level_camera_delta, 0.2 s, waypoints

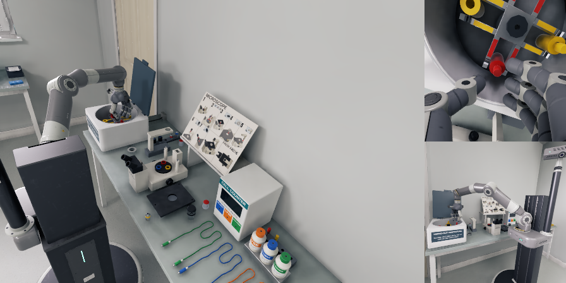R -497 855 1470, -1 100 0, 54 1 84, 28, tips 0 -26 176, 30 23 177, 0 24 178, -30 24 178. Base. Camera 1844, 7 56 83, 99 -12 0

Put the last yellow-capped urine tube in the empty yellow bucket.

R520481479499505500501t500499500i500500500m500501499r500500500 B500500500
